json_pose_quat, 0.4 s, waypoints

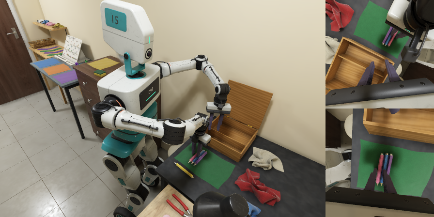R 407 54 32, 0 -1 -100, 95 -30 0, 22. L 467 195 142, 0 -9 -100, -95 -32 3, 40. Base. Camera 543 -703 883, -35 74 -58, 91 42 0
{"right": {"position": [0.407, 0.054, 0.032], "rotation": [0.001, 0.806, 0.592, -0.003], "gripper": 0.022}, "left": {"position": [0.467, 0.195, 0.142], "rotation": [0.036, 0.812, -0.583, 0.023], "gripper": 0.040}, "base": [0.000, 0.000, 0.000]}

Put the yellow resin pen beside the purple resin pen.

{"right": {"position": [0.406, 0.053, 0.053], "rotation": [0.001, 0.814, 0.581, -0.002], "gripper": 0.026}, "left": {"position": [0.466, 0.194, 0.142]}}
